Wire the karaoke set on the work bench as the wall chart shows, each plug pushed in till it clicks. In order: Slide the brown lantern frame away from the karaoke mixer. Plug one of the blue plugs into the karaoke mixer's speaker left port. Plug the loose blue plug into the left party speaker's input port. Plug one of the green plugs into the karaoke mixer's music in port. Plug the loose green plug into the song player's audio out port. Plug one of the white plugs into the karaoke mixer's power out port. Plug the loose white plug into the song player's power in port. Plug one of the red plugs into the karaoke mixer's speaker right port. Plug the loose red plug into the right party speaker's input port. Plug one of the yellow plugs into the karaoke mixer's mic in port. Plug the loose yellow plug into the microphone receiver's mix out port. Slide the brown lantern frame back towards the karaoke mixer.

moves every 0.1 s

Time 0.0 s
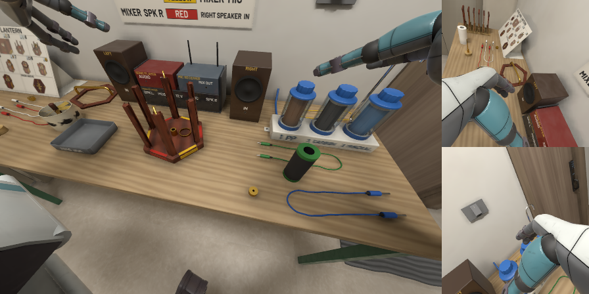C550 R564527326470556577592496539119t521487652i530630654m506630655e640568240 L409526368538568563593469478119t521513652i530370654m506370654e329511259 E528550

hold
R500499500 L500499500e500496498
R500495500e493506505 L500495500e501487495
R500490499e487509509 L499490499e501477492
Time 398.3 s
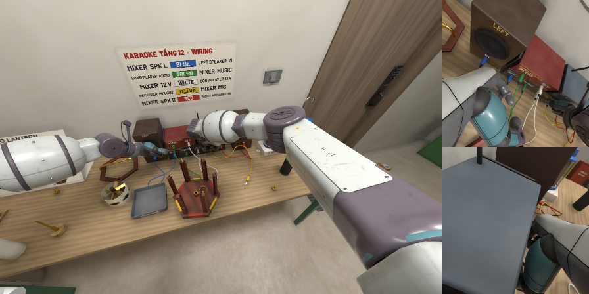C545 R482675415478597512596519522002t522540633i528568636m509556579e549570337 L433637376590541513541429442015t524466633i526417635m509446593e336560261 E500545

Rt502504499i500495497
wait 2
Rt500502500i500498499
Rt499500500i501500500
Rt500499500
Ri500501500
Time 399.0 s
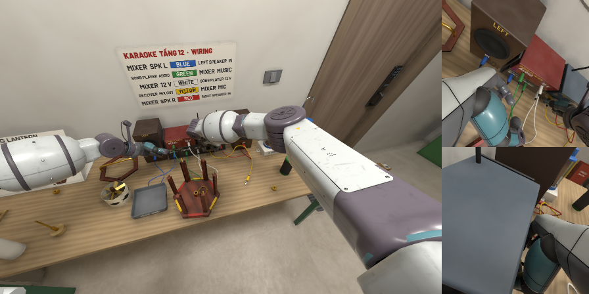C545 R482675415478597512596519522003t523539633i528568636m509556579e550570337 L433637376590541513541429442015t524466633i526417635m509446593e336560261 E500545

R500500499t500499500i500501500
R500500499t500498500i500502500
Rt500494501i499506500m500500501
Rt500492501i498514499m500499506
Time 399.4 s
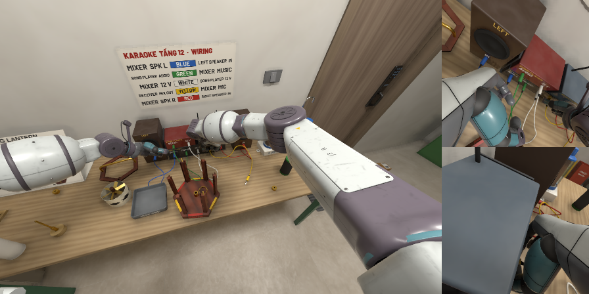C545 R482675414478597512596519522010t523534633i527573636m509556579e550570337 L433637376590541513541429442015t524466633i526417635m509446593e336560261 E500545

Rt501493501i498513499m500500507
Rt501498499i499508499m500500507
Rt501501499m500500507
Rt500503499i500499500m500499506
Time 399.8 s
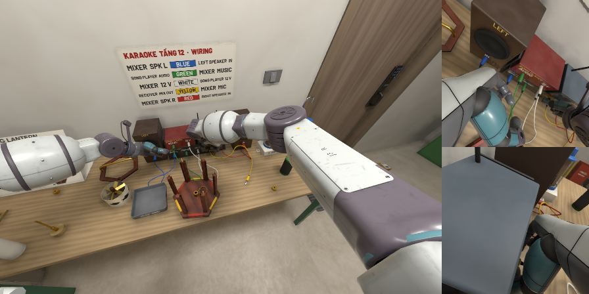C545 R482675414478597512596519522018t524531633i526583635m509555589e550570337 L433637376590541513541429442015t524466633i526417635m509446593e336560261 E500545

Rt500503500i500499500m500499505
hold
hold
hold
R502495498
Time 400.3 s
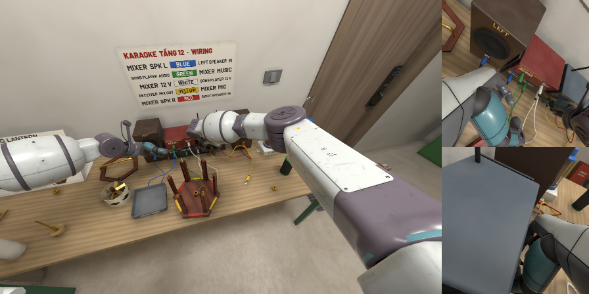C545 R482675414478597512596519522015t524533633i526583635m509555593e550570337 L433637376590541513541429442015t524467633i526417635m509446593e336560261 E500545

R504485494
R508478485
R511479472e530480503
R513485466e531482502
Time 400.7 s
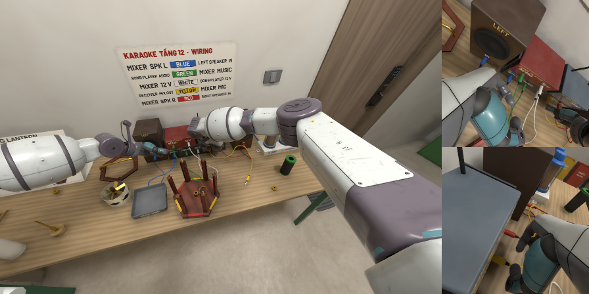C545 R486668407478597513596519522015t524533633i526583635m509555593e558565338 L433637376590541513540429442015t524466633i526417635m509446593e336560261 E500545

R510490469
R506495479
R502498490
hold
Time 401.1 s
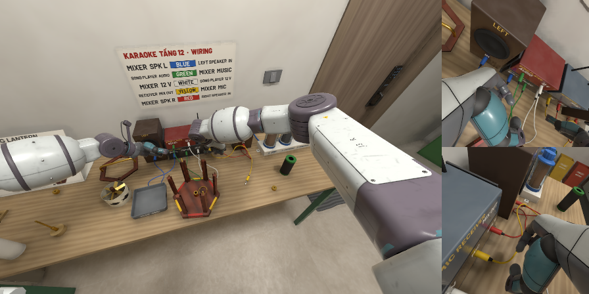C545 R488665400478597512596519522015t524533633i526583635m509555593e566561338 L433637376590541513540429442015t524466633i526417635m509446593e336560261 E500545

hold
hold
R504498499500496500500
R508496499500491501500
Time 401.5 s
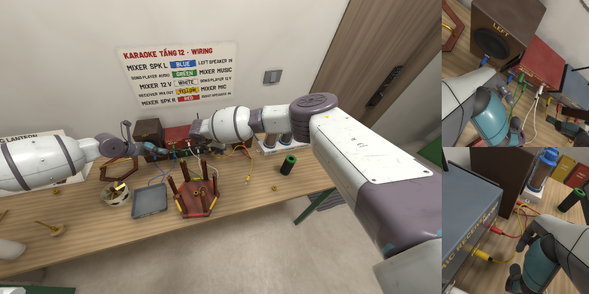C545 R489665399477597511595519526015t524533633i526583635m509555593e567561338 L433637376590541513540429442015t524466633i526417635m509446593e336560261 E500545

R513493498500486503500
R515491497500483504500e534486496
R517489497500482505500e538484495
R516488497500481505500e538485493
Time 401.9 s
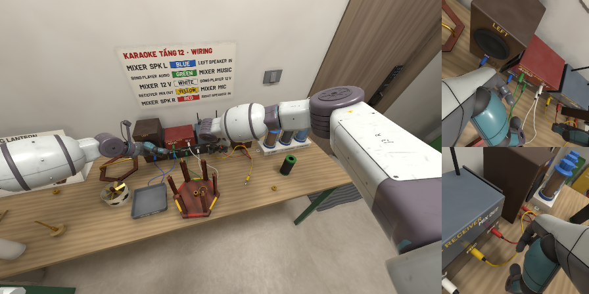C545 R494661398470595505585524547015t524533633i526583635m509555593e579556337 L433636376590541513541429442015t524467633i526417635m509446593e336560261 E500545

R517489496500481504500e538488491
R516489497500480504500e537488490
R517490497499480505500e536489489
R517490497499481505500
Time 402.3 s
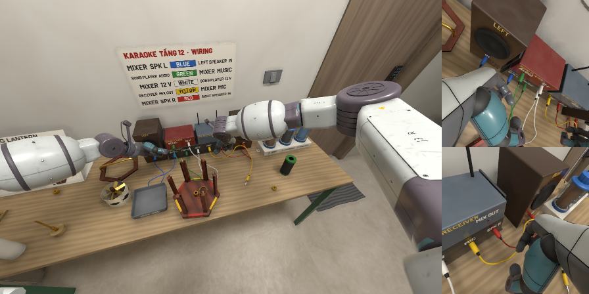C545 R501657396465594496568528568015t524533633i526583635m509555593e593551333 L433637376590541513540429442015t524466633i526417635m509446593e336560261 E500545

R517488498500481505500
R516489497500481505500
R516490497500481505500
R516489498499481505500e528491486
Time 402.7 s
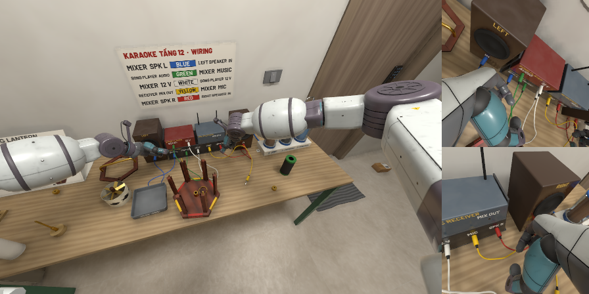C545 R507652395463592486546531583015t524533633i526583635m509555593e607549328 L433637376590541513541429442015t524466633i526417635m509446593e336560261 E500545

R516489498499481505500e526490486
R516488498500481505500
R516490497500481505500
R516490498500480504500
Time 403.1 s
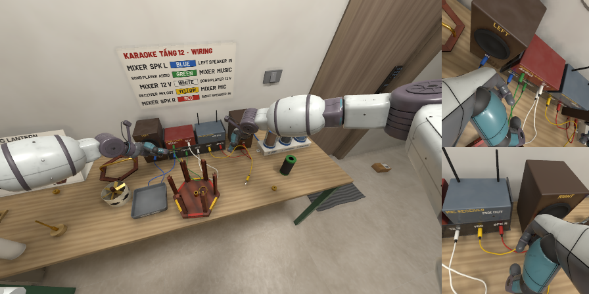C545 R514648393463590476520533592015t524533633i526583635m509555593e617546322 L433637376590541513541429442015t524466633i526417635m509446593e336560261 E500545

R516491498500480504500
R515493497501481504500e517498489
R515497496502481503500e515499490
R515500495503481502500
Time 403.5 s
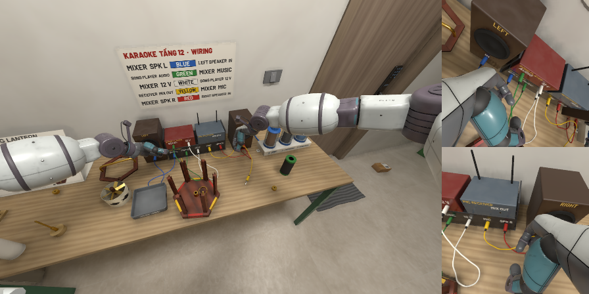C545 R520646391467589468493531595015t524533633i526583635m509555593e624545318 L433637376590541513541429442015t524466633i526417635m509446593e336560261 E500545

R515503495504481501500
R515506494505481501500
R515508493507481500500
R515510493507482500500e512507490
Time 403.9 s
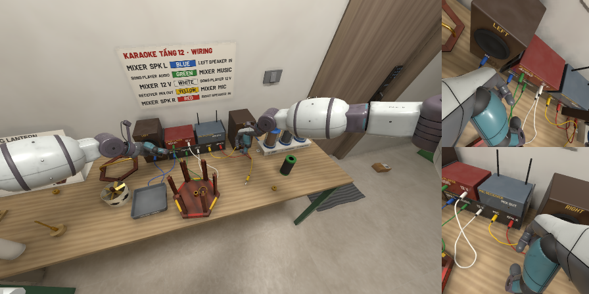C545 R526648389476592468468523592015t524533633i526583635m509555593e629548314 L433637376590541513541429442015t524466633i526417635m509446593e336560261 E500545

R514511493508482500500e511507490
R514511493508482500500e510509490
R515512492508482500500e511511489
R514512492507482500500
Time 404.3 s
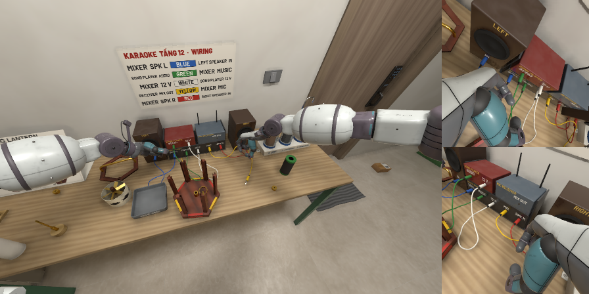C545 R532653387484595474445514583015t524533633i526583635m509555593e633551310 L433637376590541513541429442015t524466633i526417635m509446593e336560261 E500545

R515512493507482500500
R515511493508482499500
R515511493508482499500
R514511492508482500500
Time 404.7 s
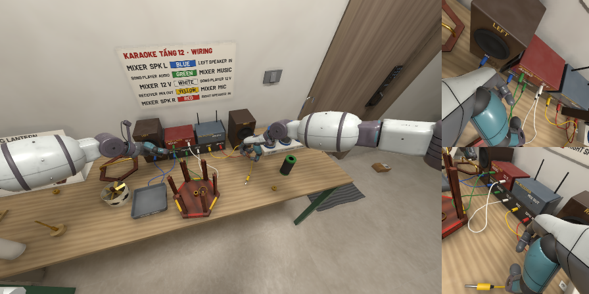C545 R539658384491598481426506567015t524533633i526583635m509555593e637557305 L433637376590541513541429442015t524466633i526417635m509446593e336560261 E500545

R514512492507482500500
R515515492507482500500e507513490
R513524494506485500500
R510534495505488500500
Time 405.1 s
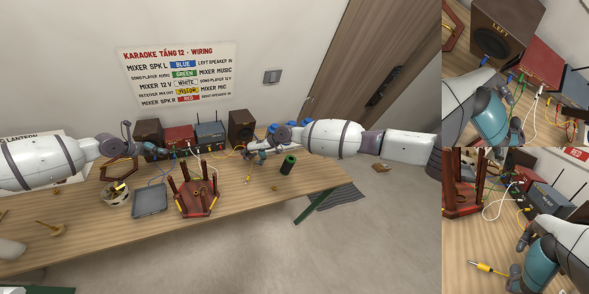C545 R544666382495599489413501549015t524533633i526583635m509555593e640563301 L433637376590541513541430442015t524467633i526417635m509446593e336560261 E500545

R506537496503493499500
R502529499
R500514501
R500506499500500500500
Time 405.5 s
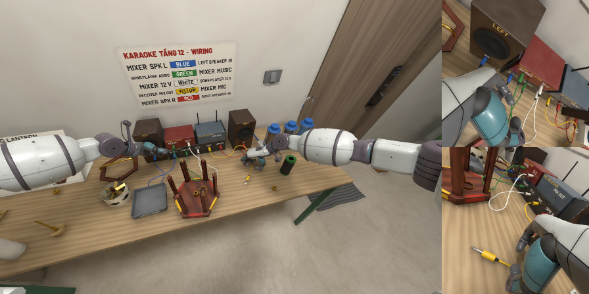C545 R545675381496599490411501546015t524533633i526583635m509555593e638570301 L433637376590541513541429442015t524466633i526417635m509446593e336560261 E500545

hold
hold
hold
hold
R496504494500499500500
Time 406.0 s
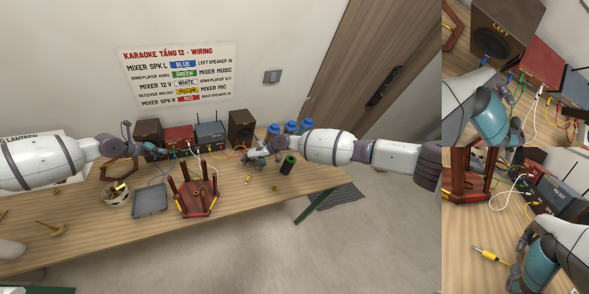C545 R545676381496599491411500546015t524533633i526583635m509555593e638570301 L433637376590541513541429442015t524466633i526417635m509446593e336560261 E500545

R491508487e500500500
R487513480500499500500e500501500
R486514478500498501500e500502500
R489517481e499506499
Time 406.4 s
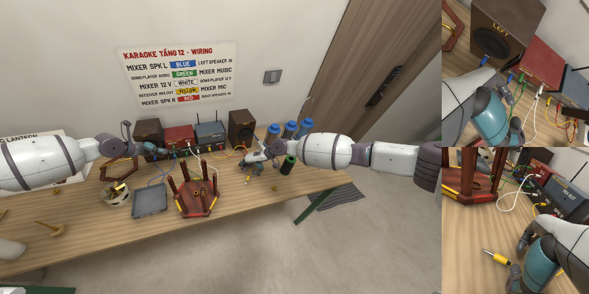C545 R541680374496599491410500544015t524533633i526583635m509555593e638571301 L433637376590541513541429442015t524467633i526417635m509446593e336560261 E500545

R493518488
R497517495
R499514498500500500500
R499508499
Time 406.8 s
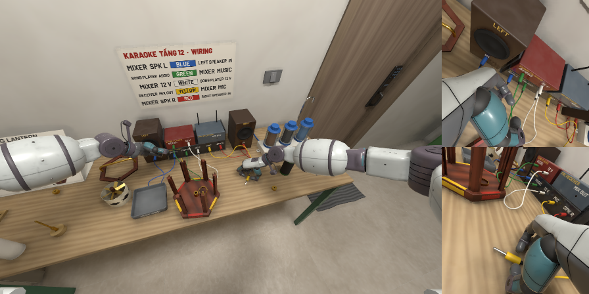C545 R539686371495599490410500543015t524533633i526582635m509555593e637574301 L433637376590541513541429442015t524466633i526417635m509446593e336560261 E500545

Rt500499500
Rt500501500i500498500m500500498
Rt500502500i500497500m500499496
hold
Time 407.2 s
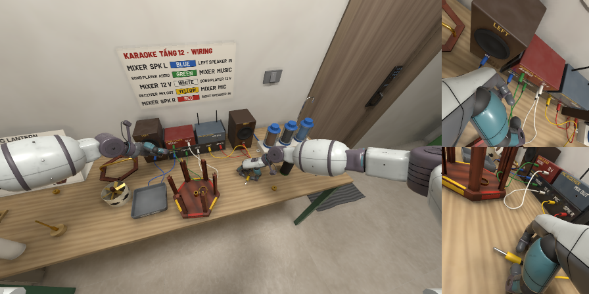C545 R539687371495599491410500543013t524534632i526581634m509554591e637575301 L433637376590541513541429442015t524466633i526417635m509446593e336560261 E500545

R500502499t501506499i501494499m500500496
R500500499t501512496i502490496m500500496
Rt501515495i502487495m500500496
R500499500t501512496i502490496m500500496
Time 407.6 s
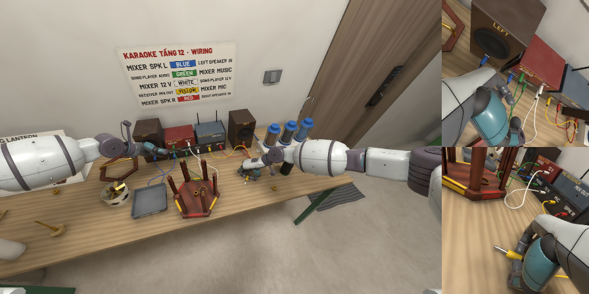C545 R539687370495599491410500543000t525543630i527573632m509554586e637575300 L433637376590541513541429442015t524466633i526417635m509446593e336560261 E500545

Ri501491497m500500496
Rt502510497i502490496m500500496
R500500500t501511496i502488495m500500497
Rt501512496i502487495m500501497
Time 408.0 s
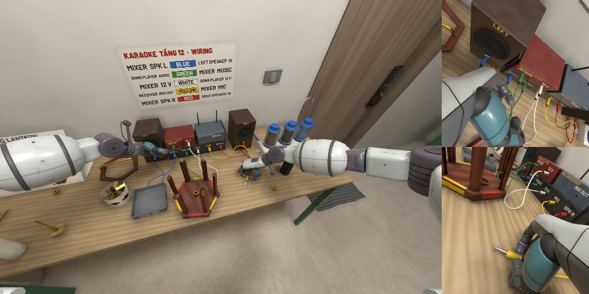C545 R539686371495599491410500543000t525544631i527572633m509554581e637574301 L433636376590541513541429442015t524467633i526417635m509446593e336560261 E500545

Ri502487494
Rt502513495i503486494m500502498
hold
hold
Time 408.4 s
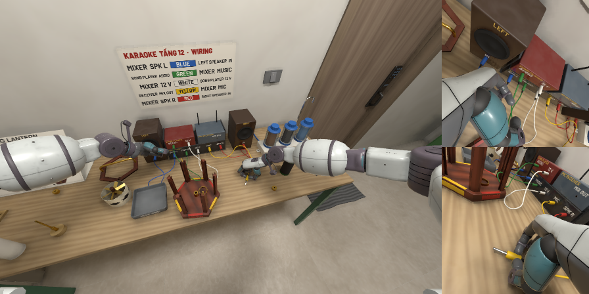C545 R539686371495599491410500543000t524544632i529571635m509556578e637574301 L433637376590541513541429442015t524466633i526417635m509446593e336560261 E500545

hold
R500490500 L497510495
R500478500 L493520489
R500465503499503500500e508477500 L488532482
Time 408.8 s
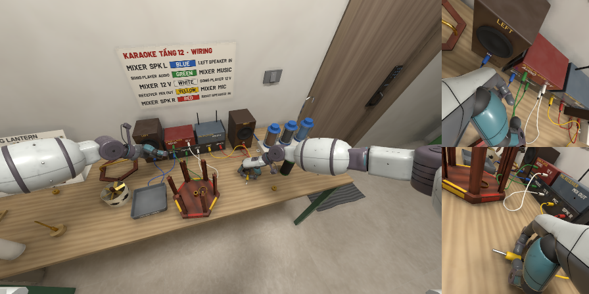C545 R539682370495599491410500543000t524544632i529571635m509556578e638572300 L432640374590541513541429442015t524467633i526417635m509446593e336561259 E500545

R499461505498507499500e507472502 L486536479
R498465508496512499500t503512494i500488493e503473504 L487534481500500499500
R498472511494516499500t503514493i500487492e500477506 L491525486
R499477513493519499500e498478507 L495513494
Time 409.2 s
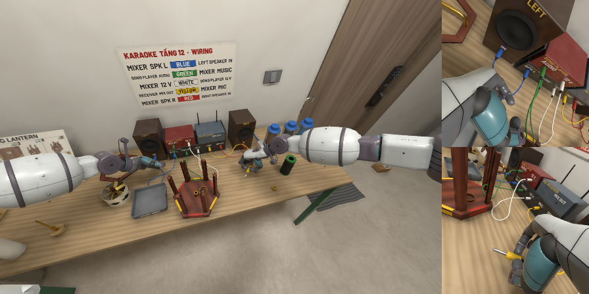C545 R539668374494599487417503556000t524544632i527571635m509556578e640562301 L427653367591540513540429442015t524467633i526417635m509446593e335563256 E500545

R499479513492519499500e497480507
R498478513493518499500e496481506
R498477512493518499500e496482506
R498479511494519498500
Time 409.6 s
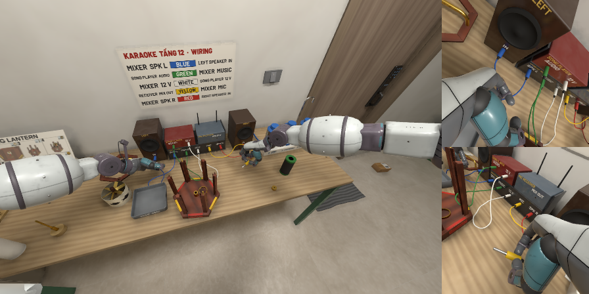C545 R538660378491597478435510575000t524544632i527571635m509556578e639554304 L427654367591540513540429442015t524467633i526417635m509446593e335563256 E500545

R499478512494519498500 L500501499
R499478513494519499500
R499479512493519499500
R498481511494518498500
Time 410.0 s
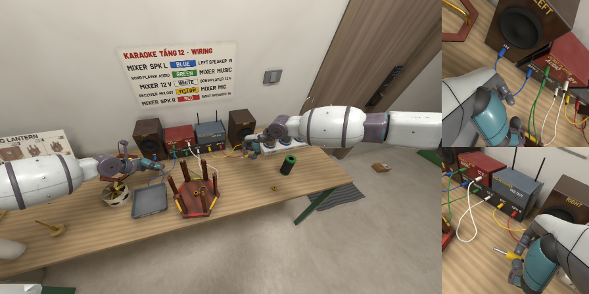C545 R537651383485595473457519588000t524544632i527571635m509556578e638549306 L427654367591540513540429442015t524467633i526417635m509446593e335563256 E500545

R496484510495518498500e492487508
R494489509496518498500e491489509
R492492508496518498500e491492509
R490498506497517498500e490497510
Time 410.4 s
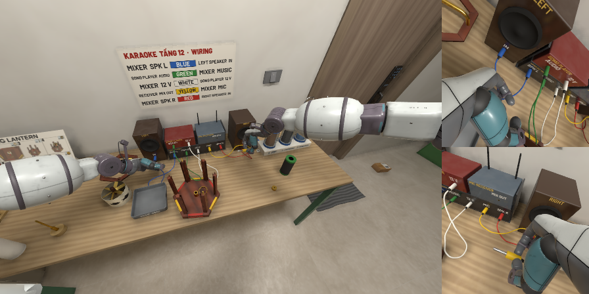C545 R535646386480594471481526595000t524544632i527571635m509556578e635545309 L427654367591540513540429442015t524467633i526417635m509446593e335563256 E500545

R489500505498516498500e489498510
R488503504499516498500e488500510
R488504503499516498500e487501510
R487506502499516498500e486503512
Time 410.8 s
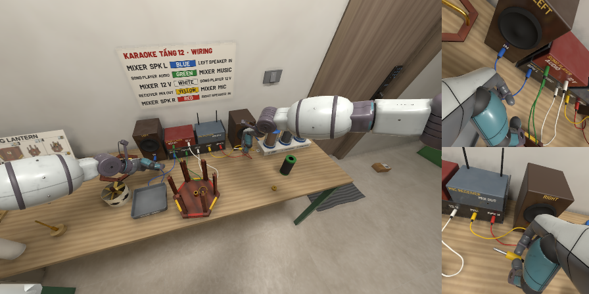C545 R530646388476593473503528596000t524544632i527571635m509556578e630545313 L427654367591540513540429442015t524467633i526417635m509446593e335563256 E500545

R487505503499516498500e485503512
R486506503499516498500
R487504504500516497500
R487505503500516497500
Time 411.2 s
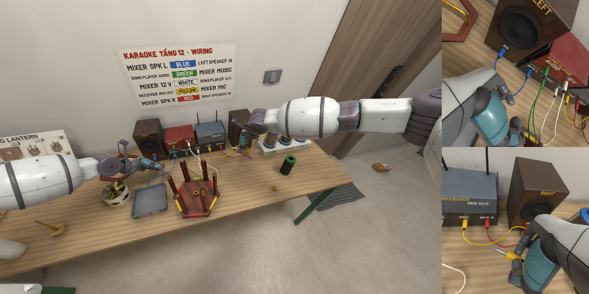C545 R525648390472594478525529592000t524544632i527571635m509556578e624547318 L427654367591540513540429442015t524467633i526417635m509446593e335563256 E500545

R487506502499516498500
R487505503499516498500t503513494
R487505503499516497500e478502514
R487505503499516497500e477502514
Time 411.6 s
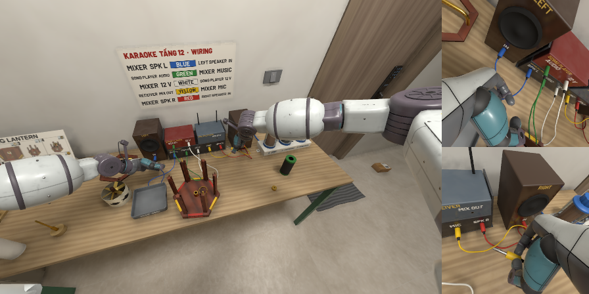C545 R519651391470594483546529584000t524544632i527571635m509556578e616549322 L427654367591540513540429442015t524467633i526417635m509446593e335563256 E500545

R486505503499516498500e477503513
R487506503499516498500e477505512
R486505503499516498500e476506513
R487505503499516497500e476506512
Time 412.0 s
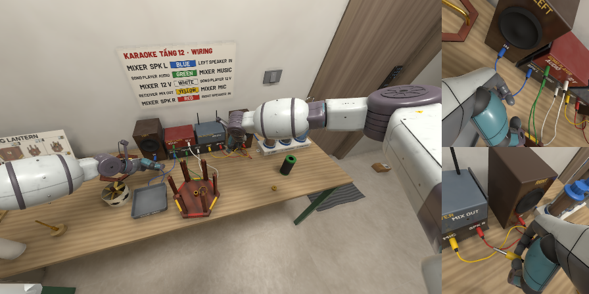C545 R514652393469594489565529570000t525544632i527571635m509556578e607551327 L427654367591540513540429442015t524467633i526417635m509446593e335563256 E500545

R487506503499516497500e475507512
R486504504499516498500e475506511
R486505503499516498500e474507510
R487505503499517498500e474508509
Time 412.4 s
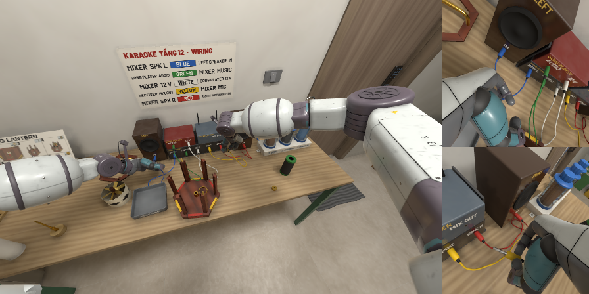C545 R509655394470595494580529553000t525544632i527571635m509556578e598553331 L427654366591540513540429442015t524467633i526417635m509446593e335563255 E500545

R486504503499516497500e473507509
R486506503499516497500e473508508
R486506502499515498500e475508508
R489503503499513498500
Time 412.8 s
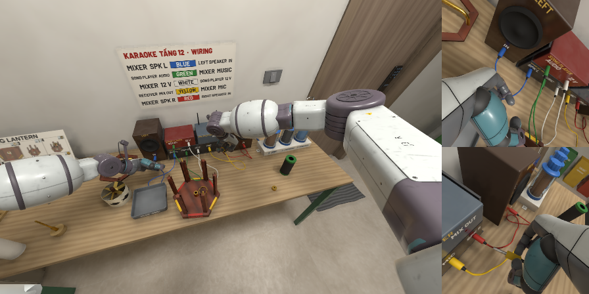C545 R503657395472596500590527534000t525544632i527571635m509556578e588557335 L427654367591540513540429442015t524467633i526417635m509446593e335563256 E500545

R492503502499510499500
R496502501500506499500
hold
hold
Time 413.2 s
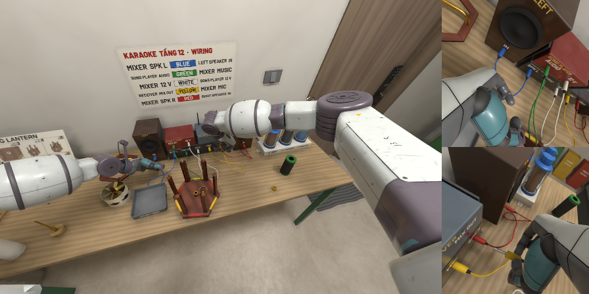C545 R501657396473596502593526524000t525544632i527571635m509556578e583558336 L427654366591540513540429442015t524467633i526417635m509446593e335563255 E500545

hold
hold
hold
R498500507501501500500
R495499514502503500500
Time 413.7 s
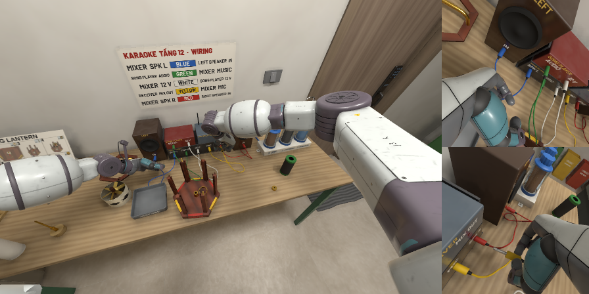C545 R500657398473596503594526524000t525544632i527571635m509556578e583558336 L427654366591540513540429442015t524467633i526417635m509446593e335563256 E500545

R492499521502504501500
R491499524502505501500
R493499523
R495499517502502500500e486499502
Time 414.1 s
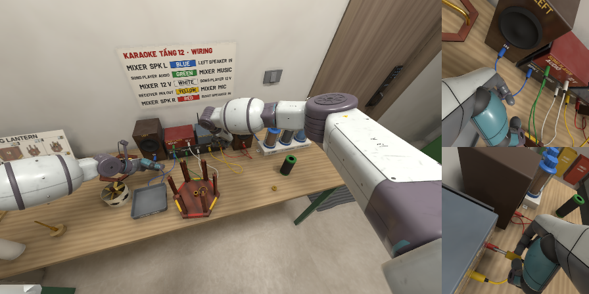C545 R497657406472596506595526519000t525544632i527571635m509556578e576560337 L427654366591540513540429442015t524467633i526417635m509446593e335563255 E500545

R498500509
hold
hold
hold
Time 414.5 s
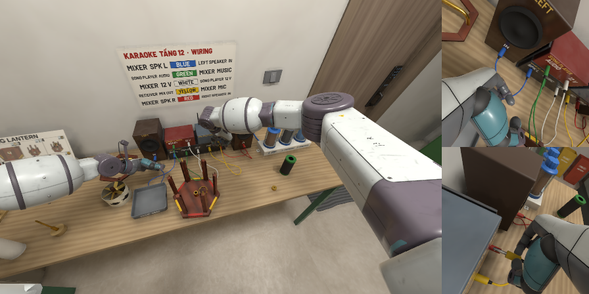C545 R497657408472596507595526519000t525544632i527571635m509556578e574560338 L427654367591540513540429442015t524467633i526417635m509446593e335564256 E500545

hold
hold
R498500503t503513495i503486491
R497499507499501500500
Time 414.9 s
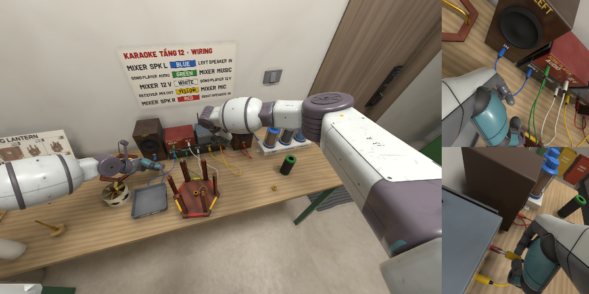C545 R497657409472596508595526519000t525544632i527571635m509556578e574560338 L427654367591540513540429442015t524467633i526417635m509446593e335563256 E500545

R497499508
R498500506
R499501505
R499500505
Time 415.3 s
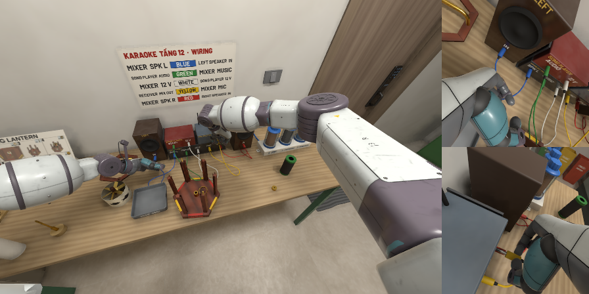C545 R496657411472596507595526518000t525544632i527571635m509556578e571560338 L427654367591540513540429442015t524467633i526417635m509446593e335563256 E500545

hold
hold
hold
R499500504
R498500509
